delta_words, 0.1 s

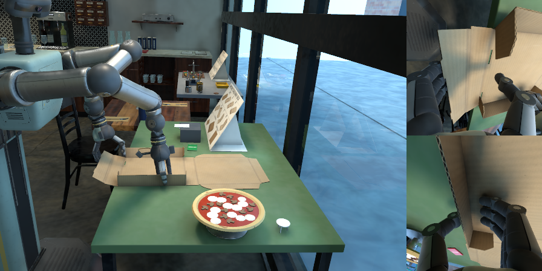R -128 636 1146, 18 97 -18, -11 20 97, 24, tips 0 -23 142, 23 18 142, 0 19 144, -23 19 144. L -374 613 1290, 29 95 -5, 95 -29 11, 81, tips 0 50 145, 23 -50 146, 0 -49 146, -23 -50 146. Base. Camera 1459, 2 36 93, 100 -4 0

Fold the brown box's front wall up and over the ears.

R left 2 down 6 away 2 tipaway 0 close 24t500513497i500493501m500491498r500491498 L right 11 up 24 away 17 tipnear 1 ccw 7 tipleft 5 close 1t500500500i500504500m500501500r500504500 B500500500
